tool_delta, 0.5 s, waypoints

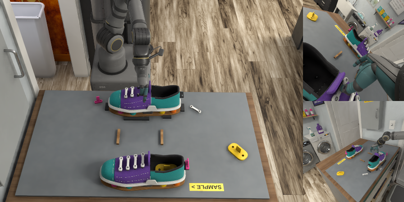R -19 998 931, 1 100 2, 0 2 -100, 42, tips 13 1 104, 12 76 105, 5 36 62. Base. Camera 1997, 1 75 67, 100 -1 0

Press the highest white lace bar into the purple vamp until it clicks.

R501499490497500499496t498505501i500500500m500500500 B500500500
